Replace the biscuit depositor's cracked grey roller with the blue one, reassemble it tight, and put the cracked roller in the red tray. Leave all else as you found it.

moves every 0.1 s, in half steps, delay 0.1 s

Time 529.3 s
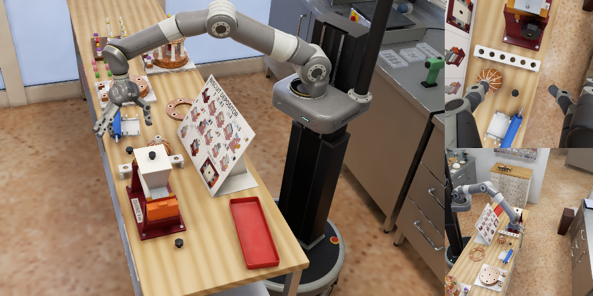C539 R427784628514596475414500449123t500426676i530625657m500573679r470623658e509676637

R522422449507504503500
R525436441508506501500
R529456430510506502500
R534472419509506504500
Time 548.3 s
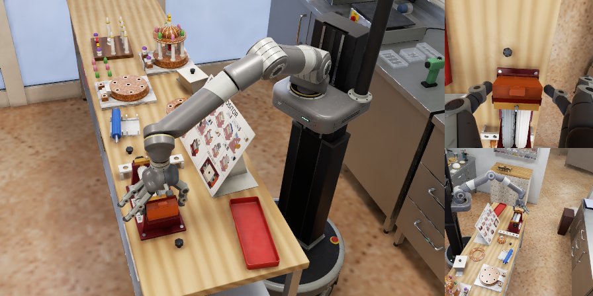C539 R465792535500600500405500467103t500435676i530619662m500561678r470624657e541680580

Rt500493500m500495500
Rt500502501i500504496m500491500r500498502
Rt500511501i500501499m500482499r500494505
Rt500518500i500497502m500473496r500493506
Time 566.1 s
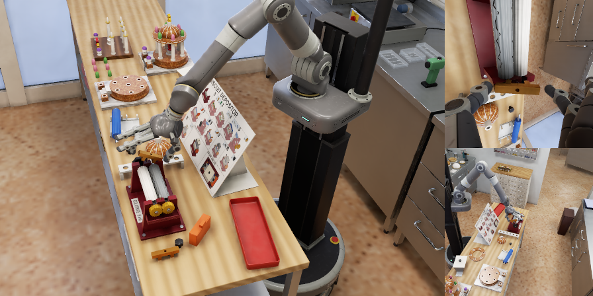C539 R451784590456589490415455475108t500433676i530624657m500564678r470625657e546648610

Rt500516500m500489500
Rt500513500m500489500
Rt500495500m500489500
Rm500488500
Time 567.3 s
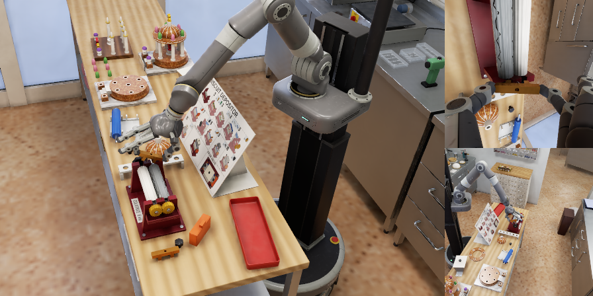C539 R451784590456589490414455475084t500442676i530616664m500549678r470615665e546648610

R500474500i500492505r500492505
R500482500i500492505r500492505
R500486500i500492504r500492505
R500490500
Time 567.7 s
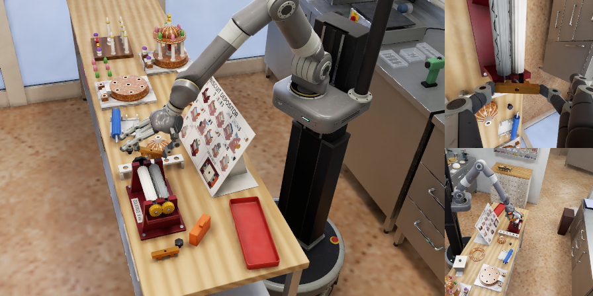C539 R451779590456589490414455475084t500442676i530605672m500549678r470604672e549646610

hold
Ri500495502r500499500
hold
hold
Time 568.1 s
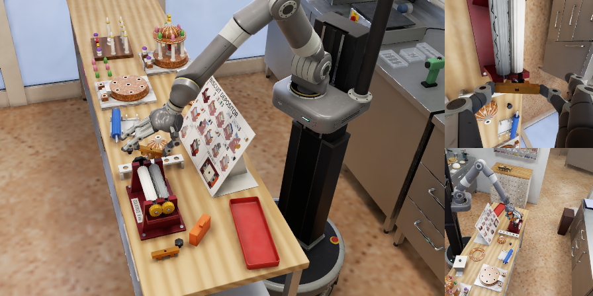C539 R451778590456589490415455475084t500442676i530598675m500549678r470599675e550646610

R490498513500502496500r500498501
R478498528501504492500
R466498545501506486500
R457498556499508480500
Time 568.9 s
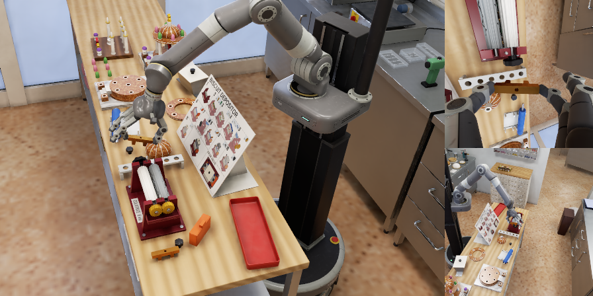C539 R438778607474596493405473482084t500441676i530595676m500548678r470596676e535653615

R466558545500508483500
R473578537499506485500
R477586532499506487500
R476586529501508487500
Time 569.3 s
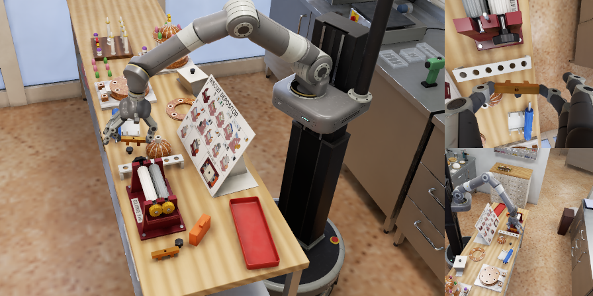C539 R430791618489599495401488488084t500441676i530595676m500548678r470596676e520668617

R478584528501508487500
R481580527500506489500
R486568518498504493500
R495552507
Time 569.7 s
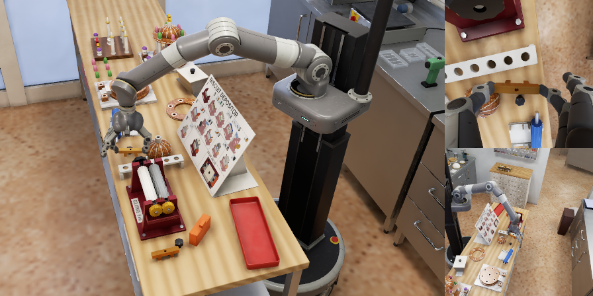C539 R426808624498600496400498493084t500441676i530595676m500548678r470596676e508686620

R500534500
R500522500
R499512502
R499506502
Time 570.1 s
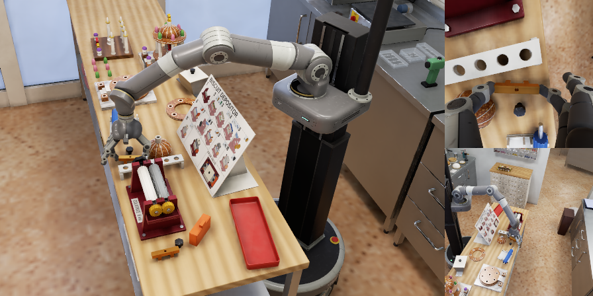C539 R425819625500600495400500495084t500441676i530595676m500548678r470596676e504693622

R500502500
hold
hold
hold
R501500498501500498500t500515499m500478497r500499500
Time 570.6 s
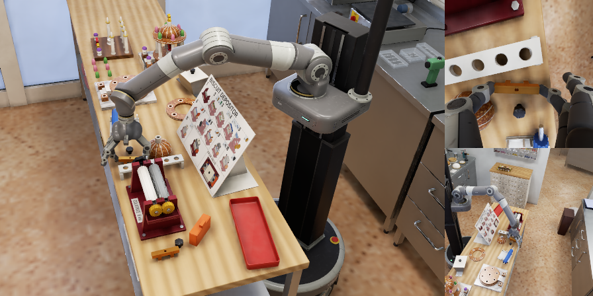C539 R424821625500600495400500495084t500441676i530595676m500548678r470596676e504694622

Rt500505500m500492500
R500498500t500499500m500501500r500501500
Rt500498500m500502500r500501500
R502498501t500497501m500503500
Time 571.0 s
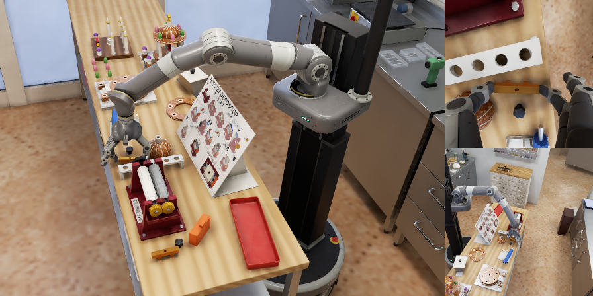C539 R424820625501600495400500495087t500440676i530595676m500550678r470597676e504694622

R502492501
R500480500
R500470500t500501500
R500466500t500501499i500509496m500505499r500508496
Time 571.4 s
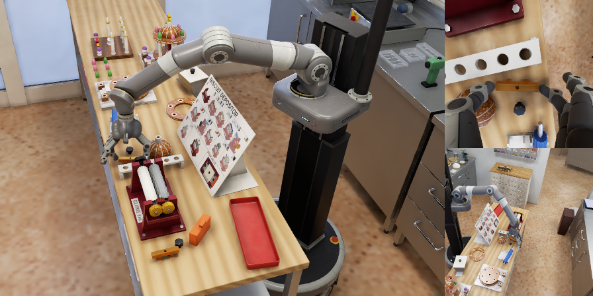C539 R425818625501600495400500495092t500437677i530595676m500552678r470597676e505692622

R500470500t500499499i500517491m500510500r500516491
R500482500i500517490r500516490
Rt500499499i500516489m500506500r500513491
Rt500499500i500514489r500511492
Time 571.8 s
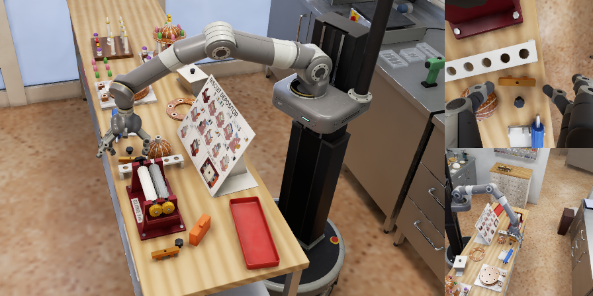C539 R424812625500600495400500495101t500437676i530611667m500561678r470611668e506688622

R500500500t500499500i500511492r500511491
Ri500507495
R503498499t500502500i500503497m500496500r500505496
R507486492499498504500t500510500m500488500
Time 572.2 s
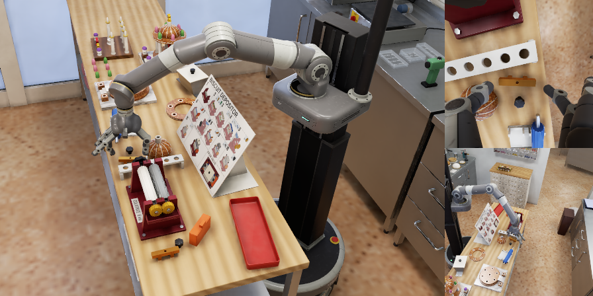C539 R424812625501600495400500495103t500436676i530624658m500562678r470622659e506689622

R513470484499498508500t500512500m500488500
R520450476499496514500m500488500
R527436468497496518500m500488500e554420478
R534424462497496520500t500504500m500488500e564412480
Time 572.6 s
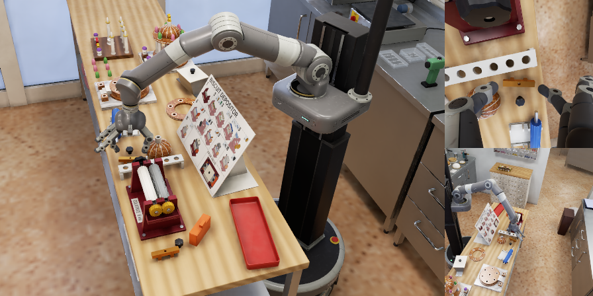C539 R428804621492599494401492492079t500446676i530619662m500549678r470625657e511679620

R537420459498494521500t500506500m500490500
R538418457498494523500t500511500m500495500
R539422455498494523500t500511500m500497500
R543434450498494523500t500501499i500505495m500496499
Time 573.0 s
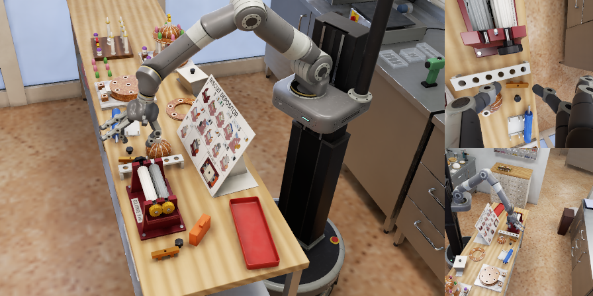C539 R436786612475596490404474489061t500454676i530619662m500538678r470625657e527659617

R548450443497494525500t500506498i500503497m500487497r500497502
R555472436495492528500t500502500i500505495m500498500r500500499
R559488431495492530500t500510499i500504497m500491499r500497502
R558504433497492529500t500503500i500503497m500506501r500502498
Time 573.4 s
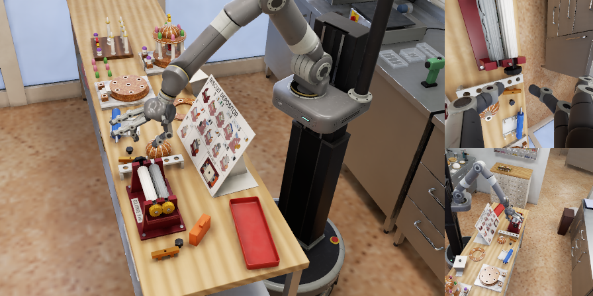C539 R447777598456589485412454485049t500459675i530618662m500531677r470623658e543645619

R554514437498494527500i500505496r500502499e504488527
R552524439496494526500i500504496m500507501e489502511
R553536435495492530500e479518483
R555546429495490530500e469536458
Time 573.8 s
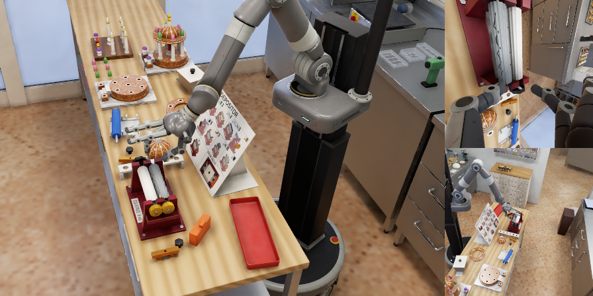C539 R459780584439577481425436482051t500462675i530623658m500536678r470625656e546642623

R555552431495492530500e466550439
R539552442496494526500e464556437
R516546459497496518500
R493536474498496510500
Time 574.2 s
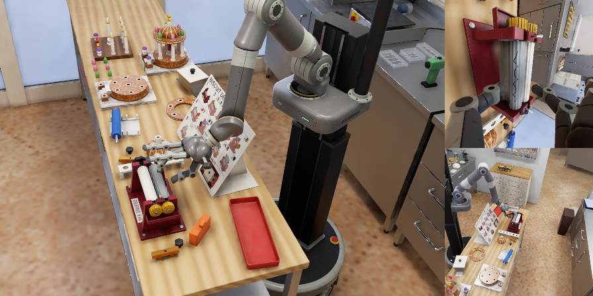C539 R469791570426562475441422481052t500461675i530624657m500536678r470625657e539652612

R479528483
R476520491
R481514495
R486510497
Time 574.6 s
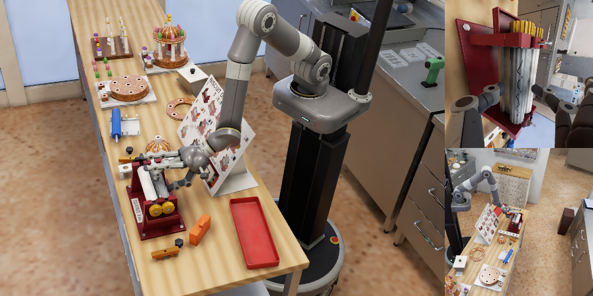C539 R464797566424560474443420480052t500461675i530625657m500536678r470625657e534660607

R492508499
R494504500
hold
hold
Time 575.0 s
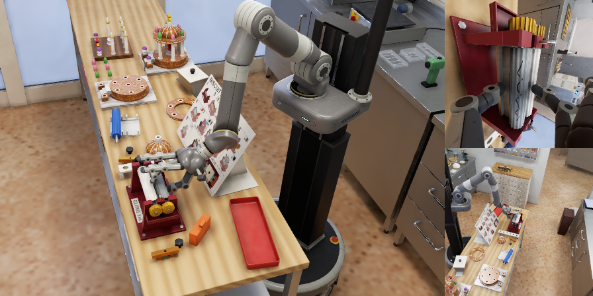C539 R463798566424560474443420480052t500461675i530625657m500536678r470625657e532662606

Rm500499500
R501498498t500508500m500491500
R501496498500502500500t500511500m500488500
Rt500511501m500488500
Rt500511501m500488500
Rt500501500m500499500
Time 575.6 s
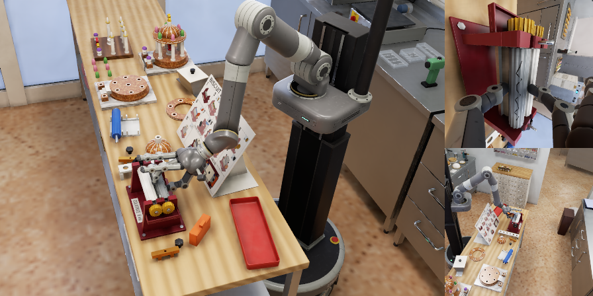C539 R463798566424560475443420481034t500469676i530625657m500526678r470625657e533661606

Rt500506497i500497503m500489496r500498502
Rt500514494i500494505m500478490r500494505
R498498499t500520492i500493506m500471487r500491507
R500482500i500492506m500473489r500492506
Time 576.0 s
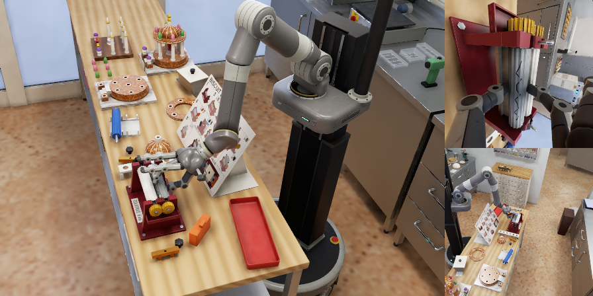C539 R463797566424560475443420481032t500469676i530622659m500524678r470623659e533661606

R502464501t500521493i500492506m500473489r500492506
R502450501t500520493i500492506r500492505
R500444500i500492505r500492505
R501442496503498499500i500492505r500492505
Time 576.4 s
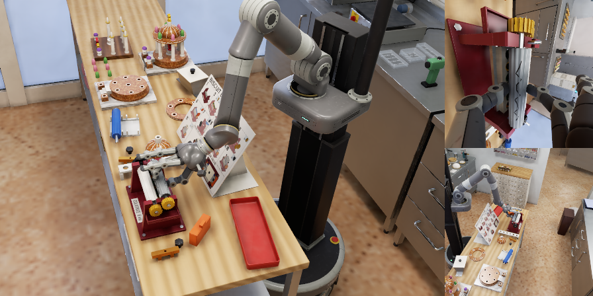C539 R463791566424560474443420481031t500470676i530613666m500524677r470612667e537656608

R504446491503494497500i500492505r500492505
R511460472508486495500i500492505r500492505
R518476453514478491500i500492504r500492504
R520482443518474488500
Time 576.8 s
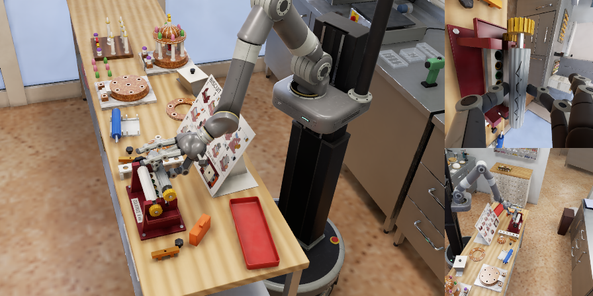C539 R464780563427563472442422475031t500470676i530603672m500524677r470602673e545648612

R520484443520474488500i500496502r500496502
R520484443520474488500i500496501r500497501
R522486444518474488500
R519488450516476487500
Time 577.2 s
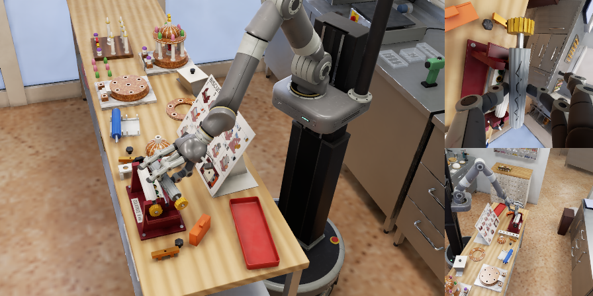C539 R468778552438572469443432455031t500470676i530597675m500524677r470597676e553645609

R517490455515478489500
R516492453514478491500
R518494447515476489500
R520496443517474489500
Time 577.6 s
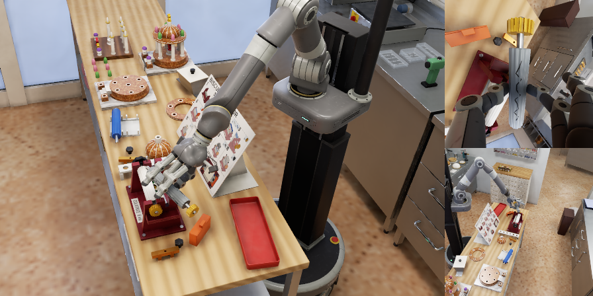C539 R473776540451581468447444436031t500470676i530594676m500524677r470595676e563647598

R520496443520472488500
R520502443520474488500
R519512445518474488500e498540456
R518528447518474488500
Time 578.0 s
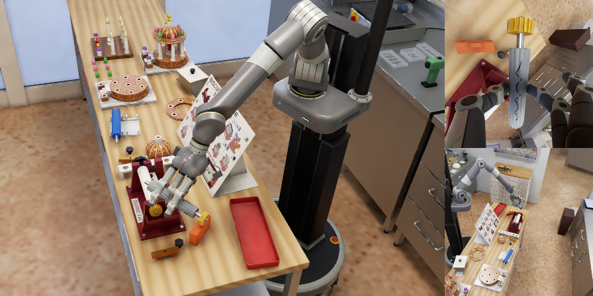C539 R478776526467590473459460418031t500470676i530594676m500524677r470595676e568654587

R516546448518472488500
R517560451518472488500
R514570452518474488500
R516574453516474487500
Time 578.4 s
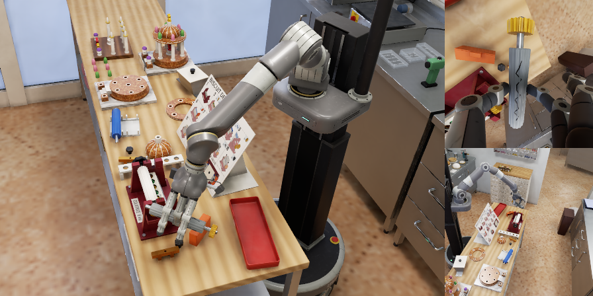C539 R482786514481596481475477406031t500470676i530594676m500524677r470595676e563667577

R515574455516472487500
R515572455515472489500
R514568458515476489500
R513562460514480491500
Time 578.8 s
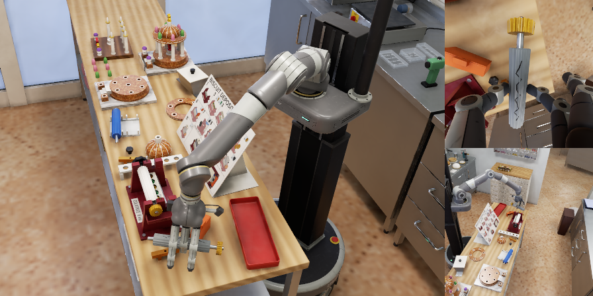C539 R486803504494600492495492400031t500470675i530594676m500524677r470595676e554688569

R508558473508486495500
R506554485503492497500
R502538494501496498500
R501524498
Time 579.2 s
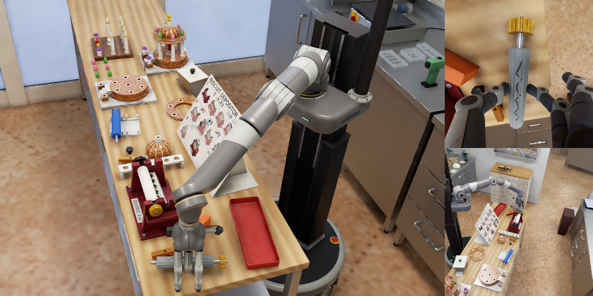C539 R488817498500600501506501400031t500470675i530594676m500524677r470595676e549708565

R498512499
R500506500
hold
hold
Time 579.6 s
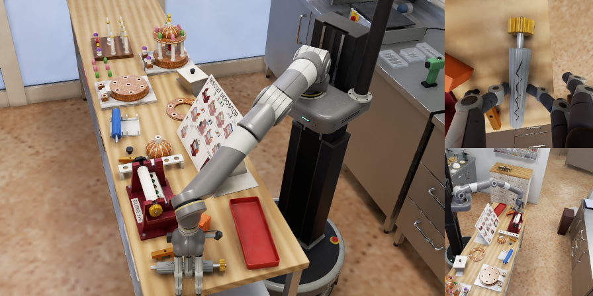C539 R488821498500600501507501400031t500470675i530594676m500524677r470595676e548712565

hold
R500498500t500515495m500479492
Rt500505499m500493498
Rt500499500m500501500
R499496502t500498500m500502500
R499494502t500497500m500502500
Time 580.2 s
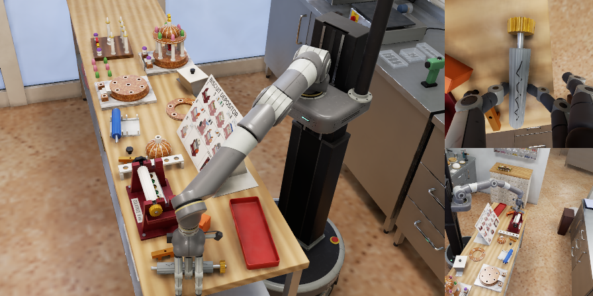C539 R488821498500600500506500400033t500469676i530594676m500526678r470595676e548712565

R500492500t500496500m500503500
R500482500t500487500i500513493m500513500r500514493
R500468500i500522488m500514500r500517491
R499452502t500493500r500517490e513468501
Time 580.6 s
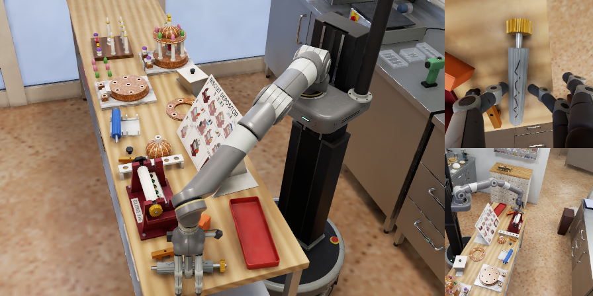C539 R488819498500600500506500400044t500464676i530596675m500531678r470597675e548710566

R498442506500502500500i500513492r500516489
R485432518500508500500i500510492r500513490
R470424533500512500500i500509493r500510492
R462418543501516498500
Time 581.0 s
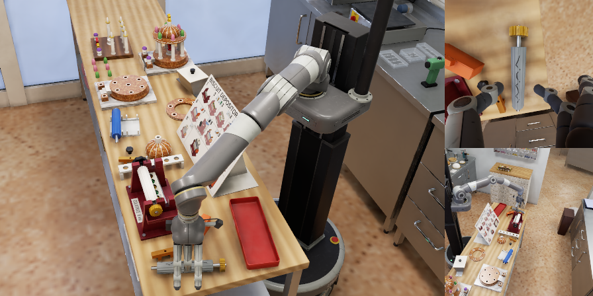C539 R488809499500600500505500400061t500457676i530617663m500541678r470617663e550701566

R461416545501518498500
R459416544502518501500
R459418544502518501500
R459418544501518498500
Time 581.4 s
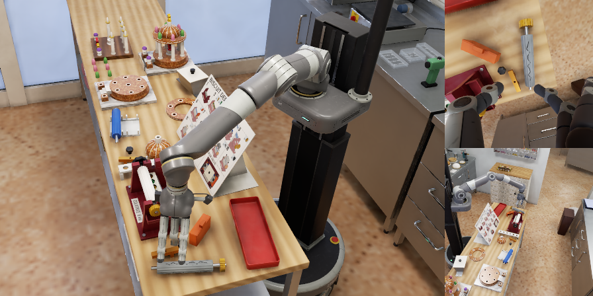C539 R478788509499600500491500400062t500457676i530625657m500542678r470624657e549687572

R458422548501518498500e489470522
R454434553503520499500
R450450556503520499500
R441468563500522500500
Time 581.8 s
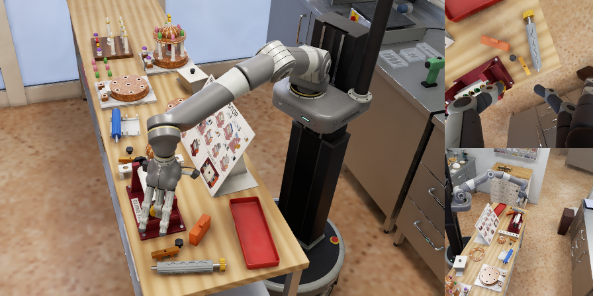C539 R469771520500600500476500403062t500457676i530625657m500542678r470624657e546680577

R436484572500524500500
R433494573500524500500
R432498575500524500500
R432500577500524500500
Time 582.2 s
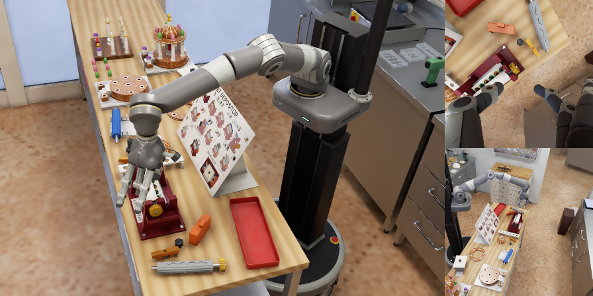C539 R455766535500600500459500409062t500457676i530625657m500542678r470624657e539678583

R432500577500524500500
R432502577502524501500e456524524
R432502575502524501500e456528526
R440500567500522500500e458526531
